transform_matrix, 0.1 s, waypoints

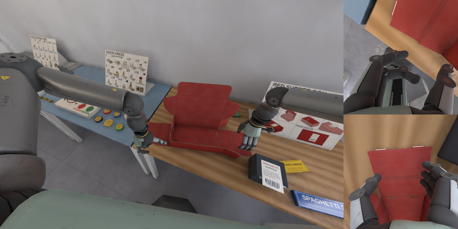R 520 -339 41, -1 0 -100, -100 -1 1, 92, tips 0 -55 145, 23 55 147, 0 55 147, -23 54 147. L 388 178 52, 0 0 -100, 36 -93 0, 59, tips 0 99 130, 23 6 137, 0 22 97, -23 1 140. Base. Camera 133 9 628, 66 9 -75, 14 -99 0
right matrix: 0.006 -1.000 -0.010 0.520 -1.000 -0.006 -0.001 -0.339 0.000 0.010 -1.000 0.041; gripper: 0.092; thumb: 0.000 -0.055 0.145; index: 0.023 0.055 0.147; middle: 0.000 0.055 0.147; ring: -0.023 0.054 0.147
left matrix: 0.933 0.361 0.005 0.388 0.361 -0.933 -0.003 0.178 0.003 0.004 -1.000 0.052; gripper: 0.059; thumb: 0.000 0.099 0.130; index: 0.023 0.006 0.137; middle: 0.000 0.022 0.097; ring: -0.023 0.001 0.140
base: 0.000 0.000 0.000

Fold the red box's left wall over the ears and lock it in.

right matrix: 0.002 -1.000 -0.020 0.523 -1.000 -0.002 -0.001 -0.279 0.001 0.020 -1.000 0.055; gripper: 0.069; thumb: 0.000 -0.046 0.145; index: 0.023 0.041 0.147; middle: 0.000 0.041 0.147; ring: -0.023 0.040 0.147
left matrix: 0.981 0.195 -0.014 0.434 0.193 -0.978 -0.073 0.196 -0.028 0.069 -0.997 0.043; gripper: 0.058; thumb: 0.000 0.098 0.131
